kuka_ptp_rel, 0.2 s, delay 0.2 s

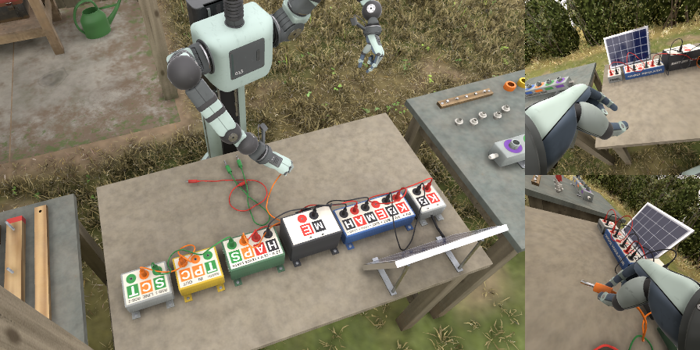R joints 132 19 13 115 -16 4 -26, 485 -73 120, -15 37 -92, 89 45 3, 4, tips 15 27 105, 13 50 106, 6 38 53, -9 36 47. L joints 160 17 -73 126 -70 -22 -21, 346 374 254, 6 -54 -84, -99 -12 0, 14, tips 13 -21 104, 13 -58 105, 5 -37 62, -8 -34 56. Torso joints 712. Base. Camera 1137 -600 1238, -49 32 -81, 55 83 0

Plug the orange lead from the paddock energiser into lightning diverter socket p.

R: PTP_REL {A1 3.63, A2 1.09, A3 -4.92, A4 -0.56, A5 -0.20, A6 -3.02, A7 -7.93}
R: GRIP(0.0)
L: GRIP(14.3)
